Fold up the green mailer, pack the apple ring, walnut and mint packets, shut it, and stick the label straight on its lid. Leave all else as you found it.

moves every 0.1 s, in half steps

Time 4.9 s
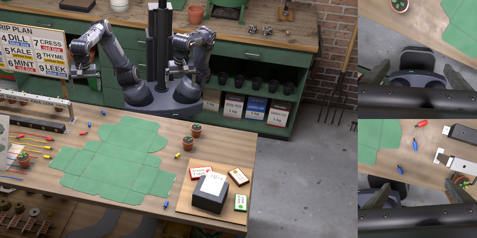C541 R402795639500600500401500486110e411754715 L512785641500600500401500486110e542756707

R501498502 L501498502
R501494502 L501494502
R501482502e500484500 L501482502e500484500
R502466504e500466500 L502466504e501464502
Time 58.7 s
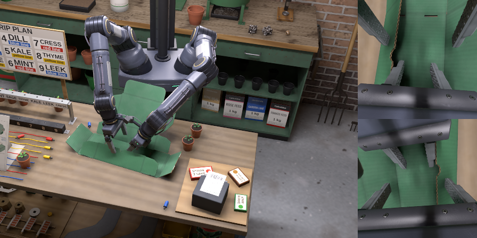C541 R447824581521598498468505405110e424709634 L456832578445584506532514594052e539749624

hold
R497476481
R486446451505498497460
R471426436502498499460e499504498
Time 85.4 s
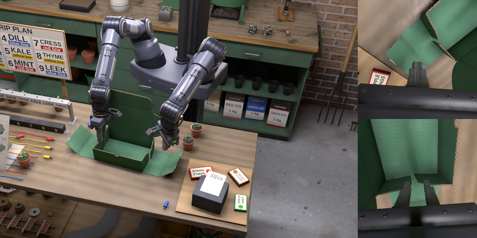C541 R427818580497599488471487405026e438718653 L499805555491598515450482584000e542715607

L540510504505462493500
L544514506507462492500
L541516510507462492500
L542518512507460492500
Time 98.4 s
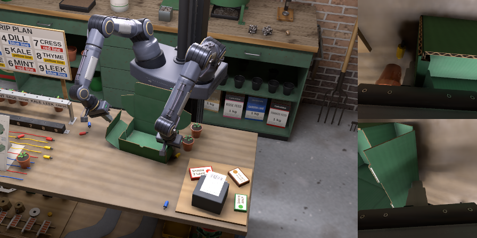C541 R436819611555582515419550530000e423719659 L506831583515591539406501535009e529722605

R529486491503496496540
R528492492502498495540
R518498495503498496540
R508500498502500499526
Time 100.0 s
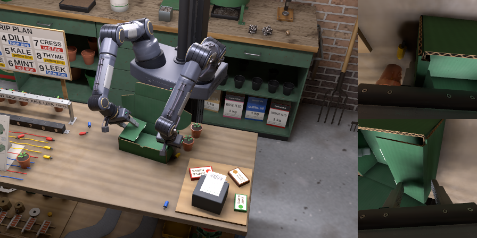C541 R459817602552580529416544531055e436726650 L507831583515591539406501535009e529721606

R501516502520498535491
R497520504520498535485
R499522503518498534500
R499526503515498533490
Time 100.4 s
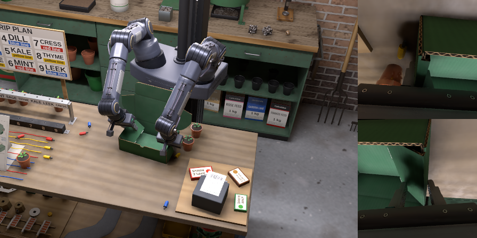C541 R458821603531585542407516534035e447730646 L507831583515591538406501535009e529721606

R496534505512500532490
R496540505509500527490
R489532508506500515490
R489520508500500504490
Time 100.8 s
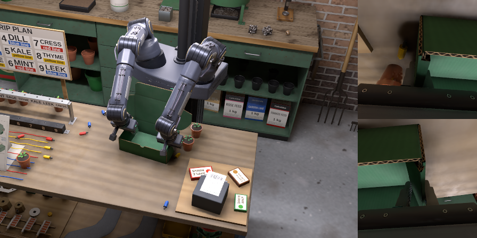C541 R456826603517587547406500534020e454736643 L507831583515591538406501535009e529721605

R485512510500500500477
R487508509500500500500
hold
hold
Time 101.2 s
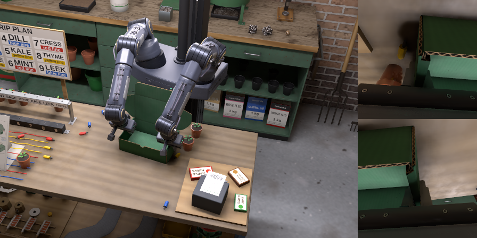C541 R455827604517587547406500535008e453735643 L507831583515591538406501535009e529721606

hold
hold
hold
hold
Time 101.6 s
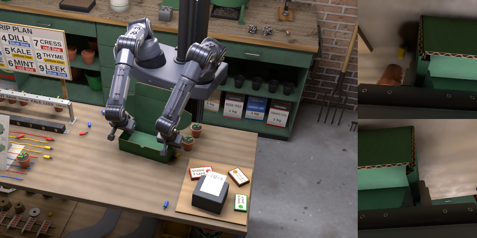C541 R455827604517587547406500535008e453735643 L507831583515591538406501535009e529721606

hold
hold
hold
R497522508500500500507
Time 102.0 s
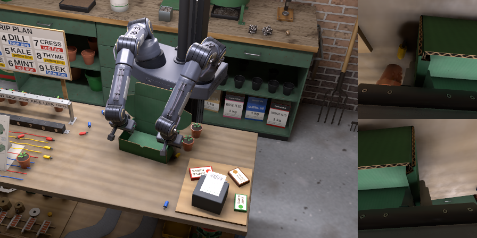C541 R455827604517587547406500535008e453735643 L507831583515591538406501535009e529721606

R498538510
R499550512
R498560514
R500488500500500500507 L500500500500500500500
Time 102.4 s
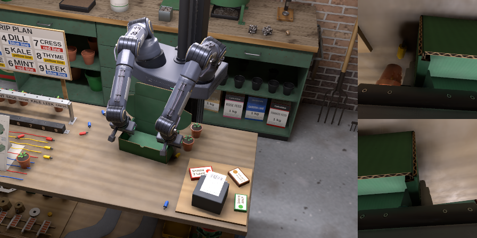C541 R454830603515589543406499534010e453736643 L507831583515591538406501535009e529722605

R499474503507502496507
R499480503
hold
hold
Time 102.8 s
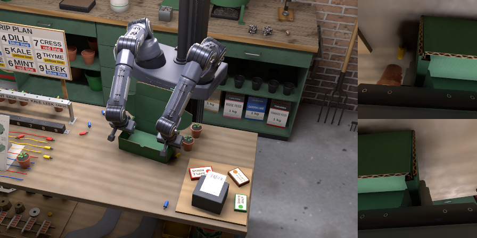C541 R454828603516587547406499535009e453736643 L507831583514591540406499535009e530721605

R499504503502500495500
R500514504501500493500
R499520507
R501520511 L498502501
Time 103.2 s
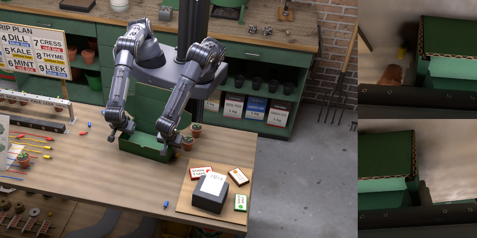C541 R455829603518587546406501534009e452736643 L507831583515591538406500535009e529721606

R502526512
R504532516
hold
hold
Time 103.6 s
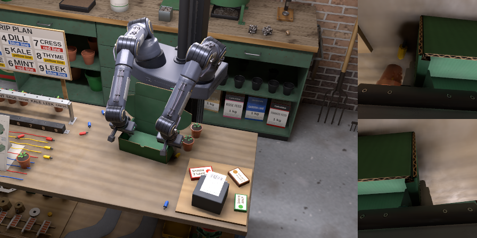C541 R454830603517588544406501535010e453736643 L507831583515591538406501535009e529721605

hold
hold
R502512512504500495490 L498500501500500500511
R501500506503500496500
R500496504
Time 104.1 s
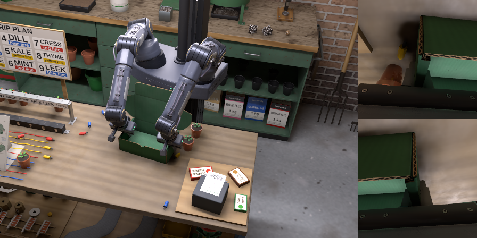C541 R454830603517589543406501534009e453735643 L507831583515591538406500535010e529721606

R500496504503500496500 L498494501502500499520
L499462503502500499500
L500424500
L502392490498500505500
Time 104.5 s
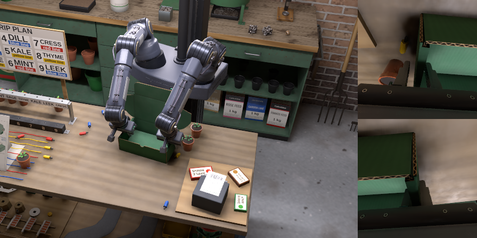C541 R454830603518588544406502535009e452735643 L507824582515591538406500535030e531717608

L506388481498500513540
L517404476492506515540
L530424475485512515540
L538444478480520513500
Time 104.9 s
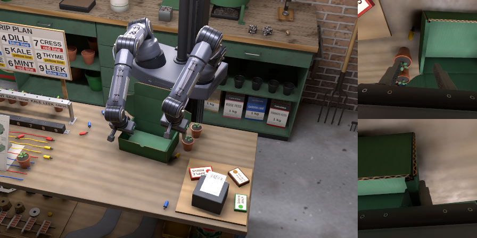C541 R454830603518588544406502535009e452735643 L510804577507594532408494539073e540705614

L542458481475524513500
L544468481472528512500
L546470480472528512500
L548470480472528512500
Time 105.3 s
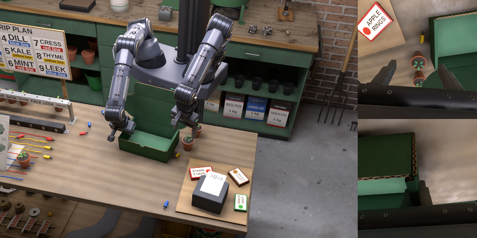C541 R454830603518588544406502535009e452735643 L519797573502599513418494557084e550695622

L551470480472526512500
L551468480472528512500
L544470481474526511500
L528480490483516507500
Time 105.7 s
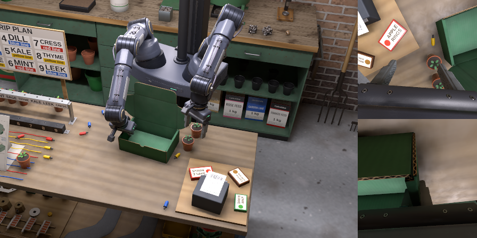C541 R454830603518588544406502535009e452735643 L529791568494600495431500572084e561689631

hold
hold
hold
hold
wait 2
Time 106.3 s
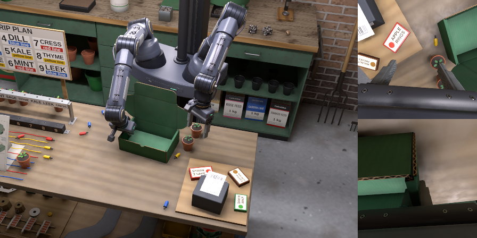C541 R455830603518588544406502535009e452735643 L531790568493599492432501574084e562689633

hold
R499496503500500500513 L503516485496516497494
R499494503 L507534465494530497500
R501494502 L511546456491538496500
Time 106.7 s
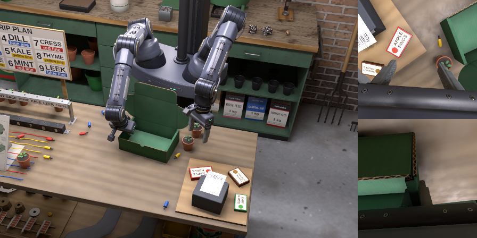C541 R454829603517588544406501535016e452735643 L532795563493599490443504582084e562691629

R501490502501500497521 L511544456490538494500
R501460502499500498500 L511542456490536494500
R498424501496500497500 L510540454490536494500
R494398492493500495500 L513542455491538496500
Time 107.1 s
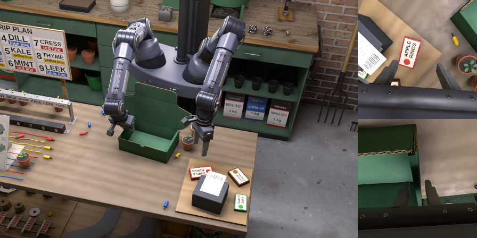C541 R455819603519589542406503535030e452729645 L534804553494599486467512594078e562698621

R485398488491498491470 L511540460491534496500
R476414488486494490500 L505526475494522497500
R471438497481488490500
R473460505477482490500
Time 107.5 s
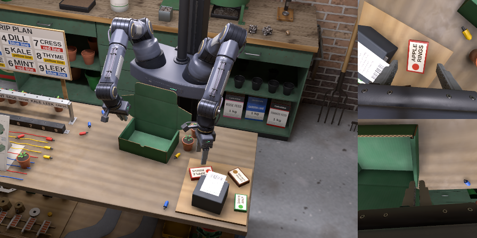C541 R450803601523591533405514528000e447718651 L535809548494598483480515597078e563703616

R477474508474476489500
R478484509474474489500
R475486508472474490500e475462531
R474486511471474488500e473464534
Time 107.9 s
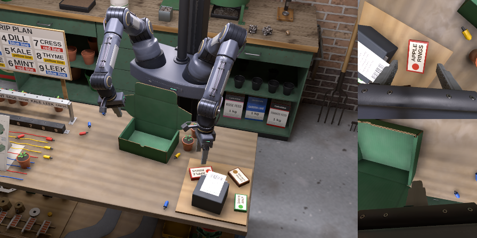C541 R445800602525595519403525507000e442708658 L535809548494598483480515597078e563703616

R474486511472474490500e468468535
R474488511472474490500
R474486511472474490500
R474488511474474489500
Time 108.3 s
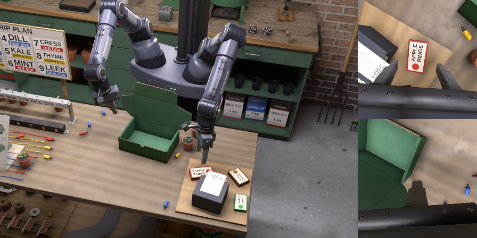C541 R440797604530595506406531483000e435702666 L535809548494598483480515597078e563703616

R475488513474474489500
R478490514474476489500
R479488516472474490500
R482490518472474490500
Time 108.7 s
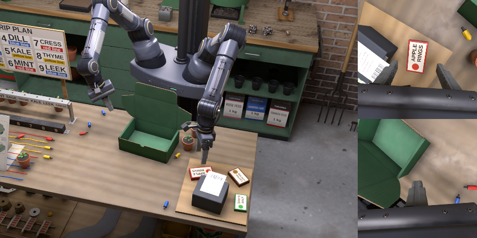C541 R435795606537593494414532460000e427699674 L535809548494598483480515597078e563703616

R486492521472474490500 L501498502
R489494522474476489500
R491494523474474489500
R495496525474474489500
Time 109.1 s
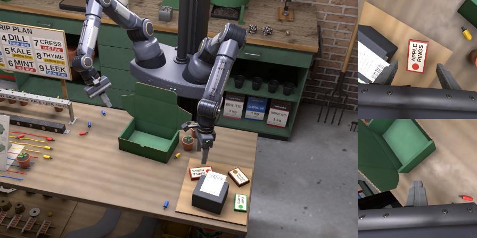C541 R433794610546587485426529439000e418698682 L535809548494598483480515597078e563703616

R499496528471474488500
R501498531471474488500
R502498530472474490500
R505500531474474489500
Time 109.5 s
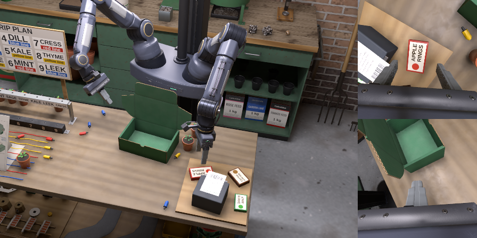C541 R434794616556579478441520422000e410699690 L535809548494598483480515597078e563703616

R505498531474474489500
R503500532472474490500
R503498532472474490500
R505500531474474489500
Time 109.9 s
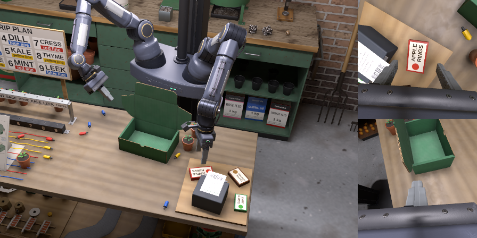C541 R434794622567570475458507410000e403702696 L535809548494598483480515597078e563703616

R504500529474476489500
R503500519483484493500
R502498508
hold
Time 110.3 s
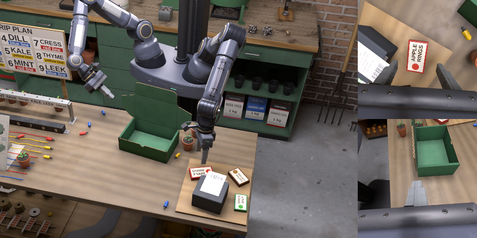C541 R435794625572565474467500406000e399705699 L535809548494598483480515597078e563703616

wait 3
R499498503
hold
hold
R499500503
hold
hold
L497542495
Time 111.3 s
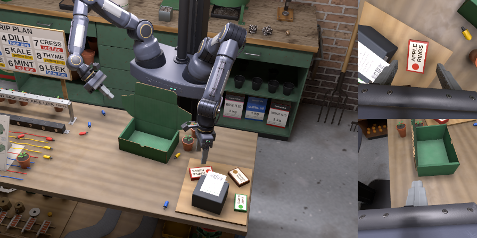C541 R434794625572565475466500406000e399705699 L535809548494598483480515597078e563703616

L495584487
L495592487
R501498502 L497566490
L497548495
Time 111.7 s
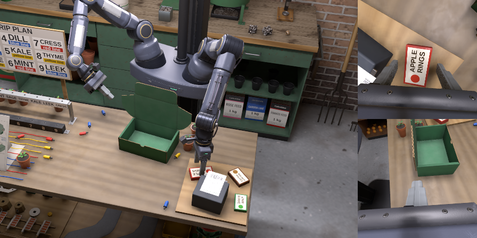C541 R434794625572565475466500406000e399705699 L534825546494598484480515597078e560713608

L498542496498500501460
L499528498500500500460
L500510500500500500460
hold
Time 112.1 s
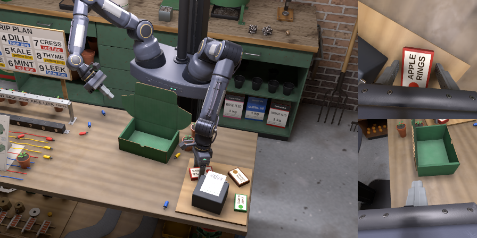C541 R434794625572565475466500406000e399705699 L534831545494598484480515597065e559717606

L501500502498500501460
L501500502500500500490
L501500502500500500490
L501500502500500500490
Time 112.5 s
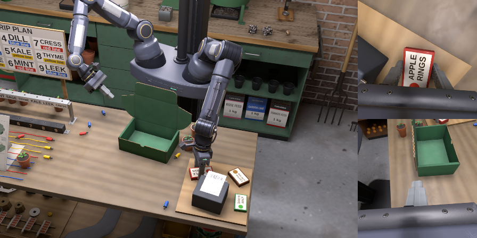C541 R434794625572565475466500406000e399705699 L534831545494598483480515597057e559717606

hold
hold
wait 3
L501472506
L503442510500502500500
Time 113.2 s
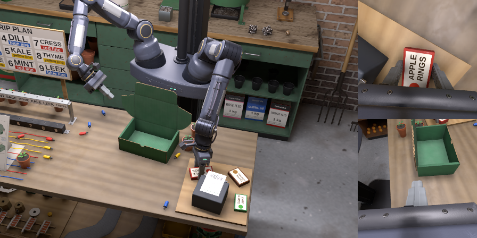C541 R434794625572565475466500406000e399705699 L534830545494598484480515597057e559716606

L496418509504514500500
L489414510509528500500
L484418513513536500500
L482426521513536500500
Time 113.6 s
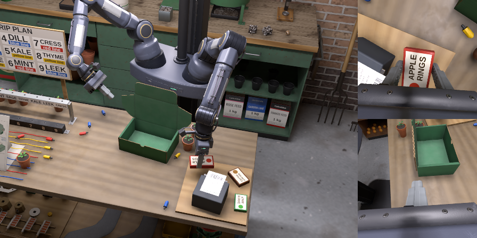C541 R435794625572565475466500406000e399705699 L532813547492599490496510599057e563709612

L476442537512536498500
L471462553512536498500
L463480567513538500500
L454490571513536500500
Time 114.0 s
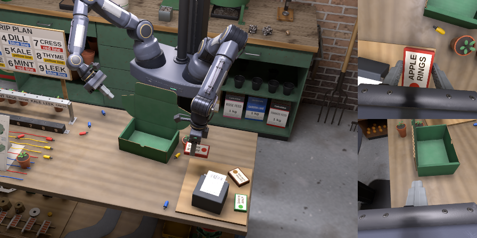C541 R435794625572565475466500406000e399705699 L526804557492600501522501598057e564705615

L437496573511526499500
L422496570506514499500
L409500563
L401502556
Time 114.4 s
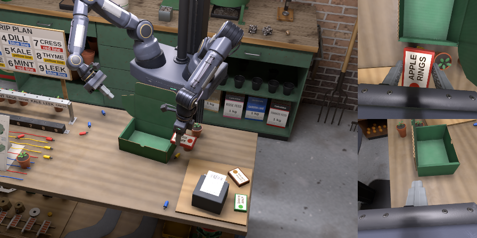C541 R434794625572565475466500406000e399705699 L511804571493600507534496594057e558702616

L401504552
L402506551
L414526547
L429548537
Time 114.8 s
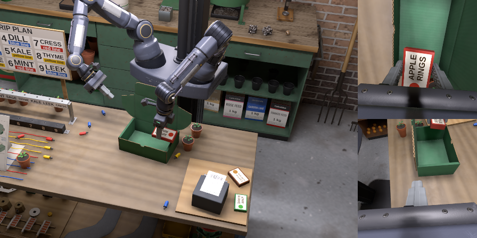C541 R434794625572565475466500406000e399705699 L491807581493600507534496594057e546702615

L456570523
L475580513
L490584507
L493582508
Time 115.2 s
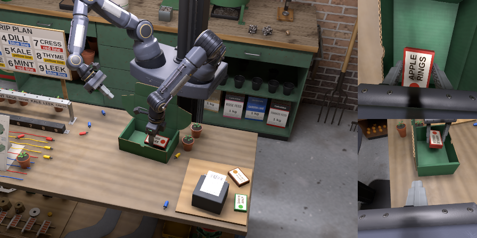C541 R434794625572565475466500406000e399705699 L484823584493599507534495594057e538711610

L497564504
L501546502498500501517
L501522502
hold
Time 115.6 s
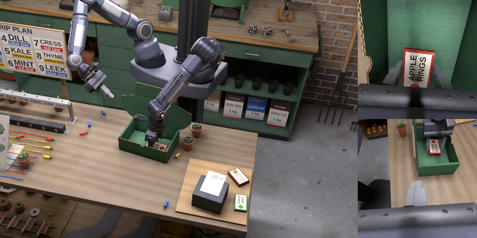C541 R434794625572565475466500406000e399705699 L483832585492600506534497594057e534716607

L503510501
hold
hold
hold
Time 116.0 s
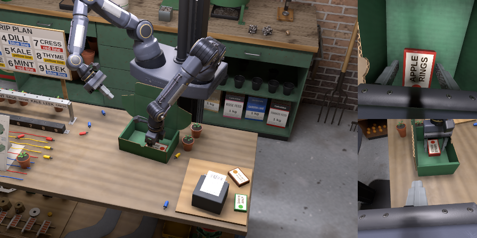C541 R434794625572565475466500406000e399705699 L484834584493600507534496594074e534717607

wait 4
L503498501
hold
L503498501
hold
hold
L505460497
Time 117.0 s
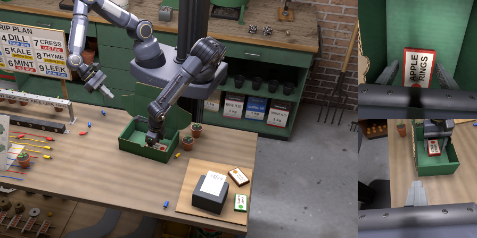C541 R434794625572565475466500406000e399705699 L484833584493599507534496594074e534717607

L511420492
L520392487
L532396483502500499507
L550406474
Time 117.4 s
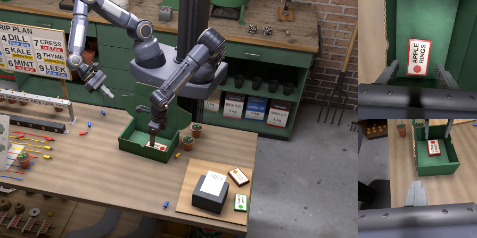C541 R434794625572565475466500406000e399705699 L488815582493600507534496594074e542706612

L569424464
L589454458
L600478455500500500500
L605494454
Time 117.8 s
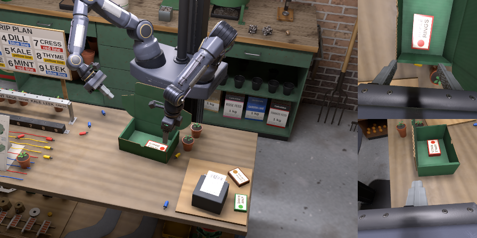C541 R434794625572565475466500406000e399705699 L504804573493599507534496594081e554702616

L608494453
L607496454498506501500
L605498454496516502500
L604500457496526502500
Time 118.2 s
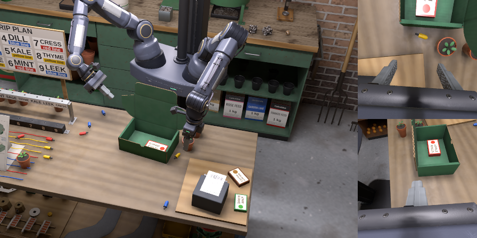C541 R434794625572565475466500406000e399705699 L526803563492599506539497592081e565703617

L607498458495532503500
L607498458495536503500
L607500458492536502500
L607500458493536504500
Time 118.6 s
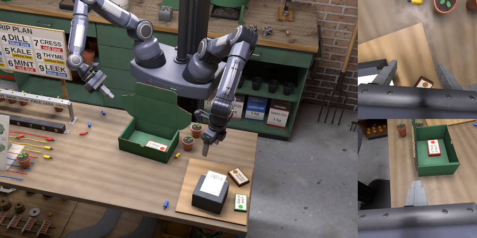C541 R435794625572565475466500406000e399705699 L548804554491600505560502580081e575707617

L605500459493536504500
L607498458495536503500
L603502460495536503500
L590518465495530503500
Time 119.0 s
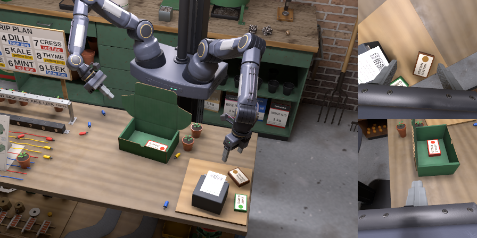C541 R435794625572565475466500406000e399705699 L569804545489599503578506562081e584715615

L571534472494524501500
L539528484496514500500
hold
hold
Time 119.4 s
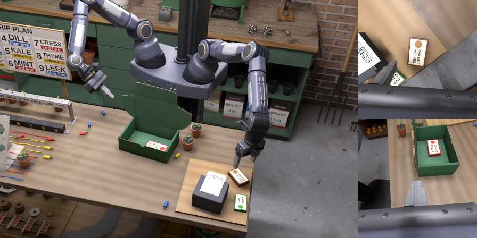C541 R435794625572565475466500406000e399705699 L579809541489599502585508552081e587721613

hold
L499498503500500500500
hold
L496522502
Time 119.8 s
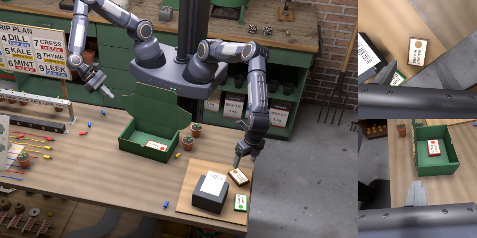C541 R435794625572565475466500406000e399705699 L579809541489599502585508552081e587721613

L492564502500502500500
L489588501
L490578503
L493560504
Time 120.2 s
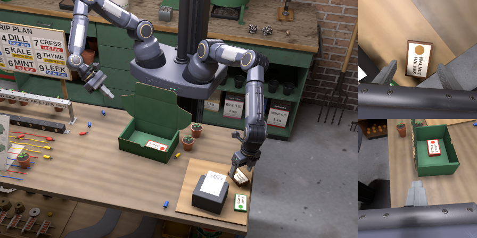C541 R435794625572565475466500406000e399705699 L577825541489599503585508551081e587729609

L496548505
L496534505
L496516502
hold
